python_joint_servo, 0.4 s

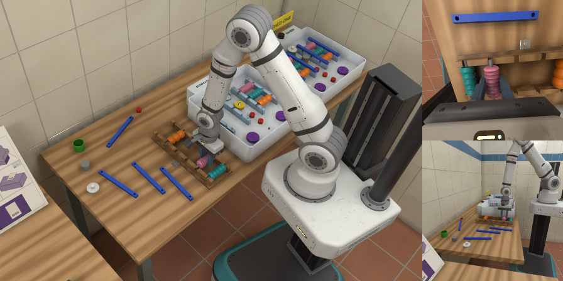R joints 60 38 134 1 8 105, 241 -316 49, 0 1 -100, 23 -97 0, 30. Torso joints 553. Base. Camera 796 485 1255, -38 -54 -75, -85 51 7
arm.servo_j([1.054, 0.666, 2.340, 0.023, 0.140, 1.833])
arm.gripper.move(0.030)
torso.move(0.553)
base.move(0.000, 0.000, 0.000)

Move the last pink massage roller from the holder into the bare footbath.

arm.servo_j([1.184, 0.511, 2.292, 0.009, 0.343, 1.719])
arm.gripper.move(0.001)
